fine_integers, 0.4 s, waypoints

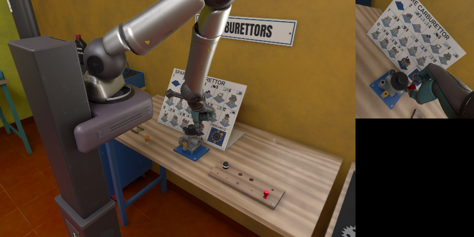R 389 -91 139, 0 0 -100, 97 26 0, 4, tips 15 32 124, 16 57 125, 7 45 63, -10 43 56, -22 42 51. Base. Camera -316 -592 657, 66 58 -48, 65 -76 -2
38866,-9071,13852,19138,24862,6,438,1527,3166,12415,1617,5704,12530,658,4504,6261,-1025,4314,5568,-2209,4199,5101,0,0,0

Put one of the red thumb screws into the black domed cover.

38834,-9085,13297,19149,24874,-5,0,1686,4274,12110,1769,4577,12115,655,4502,6244,-1050,4261,5585,-2128,4117,5091,-2,-1,0
